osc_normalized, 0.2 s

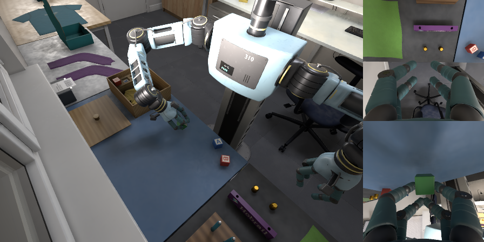R 336 -71 66, -50 46 -73, -68 -73 0, 28, tips 19 -20 130, 19 24 131, -19 5 131, -19 -5 131. L 348 406 222, 1 0 -100, -11 -99 0, 26, tips 19 21 131, 19 -21 131, -19 -21 131, -19 21 131. Base. Camera 741 259 716, -48 -41 -78, -69 73 4

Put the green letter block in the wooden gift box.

[0.013, 0.019, 0.007, 0.075, 0.060, -0.113, 0.76, 0.000, 0.000, 0.000, 0.000, 0.000, 0.000, 0.000, 0.000, 0.000, 0.000, 0.000, 0.000, 0.000, 0.000, 0.000, 0.000, 0.000, 0.000, 0.54, 0.000, 0.000, 0.000, 0.000, 0.000, 0.000, 0.000, 0.000, 0.000, 0.000, 0.000, 0.000, 0.000, 0.000, 0.000]
